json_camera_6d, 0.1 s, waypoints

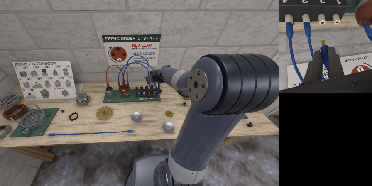R 64 -91 719, -31 1 95, -90 33 -30, 14. Base. Head -2 46. Camera 663, 0 -69 -72
{"arm": {"position": [0.064, -0.091, 0.719], "rotation": [0.312, 0.945, 0.097, -0.897, 0.327, -0.297], "gripper": 0.014}, "base": [0.000, 0.000, 0.000], "head": [-0.039, 0.802]}

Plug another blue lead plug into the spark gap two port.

{"arm": {"position": [0.051, -0.080, 0.771], "rotation": [0.313, 0.945, 0.092, -0.897, 0.327, -0.299], "gripper": 0.000}, "base": [0.000, 0.000, 0.000], "head": [-0.031, 0.808]}
